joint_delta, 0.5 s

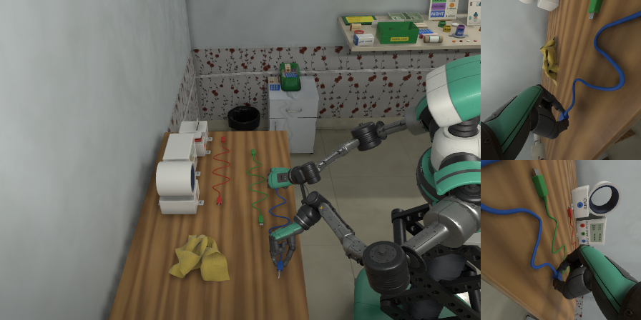R joints 62 16 -68 86 0 -90 29, 606 -83 22, 17 -62 -76, 97 26 0, 3, tips 15 33 124, 17 59 125, 6 44 64, -10 40 58, -22 41 52. L joints 88 51 -99 111 27 -95 58, 527 286 43, -6 64 -77, -100 -9 0, 4, tips 15 -33 124, 16 -60 126, 7 -44 63, -10 -41 57, -21 -40 52. Torso joints 203. Base. Camera 422 1055 1074, 21 -75 -62, -97 -25 -4

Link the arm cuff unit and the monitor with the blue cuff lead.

R515585516606575585385497t502508498i500491497m500501498r499502498l500501499 L539549477579468647375496t502492498i502509497m500499500r499499499l500499499 B500500500
